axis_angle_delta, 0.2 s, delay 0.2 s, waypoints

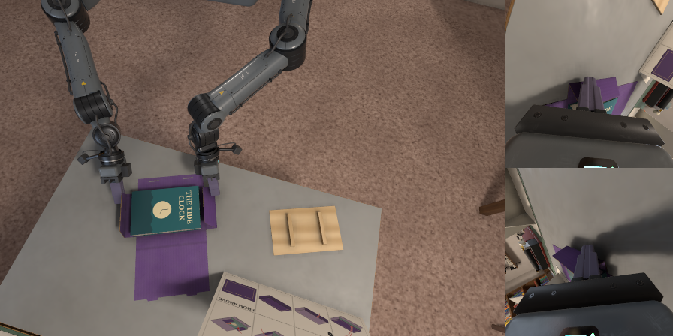R 792 -193 23, 73 14 -67, -65 -18 -74, 0. L 722 95 27, 55 20 -81, 78 21 59, 0. Base. Camera 975 200 890, -38 0 -93, -14 99 6

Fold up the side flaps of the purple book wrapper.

right position: 0.0 0.1 0.0; rotation: -0.04 -0.44 0.90 0.7; gripper: 0.0
left position: -0.1 1.0 3.0; rotation: -0.23 -0.20 0.95 0.3; gripper: 0.0
base: 0.0 0.0 0.0
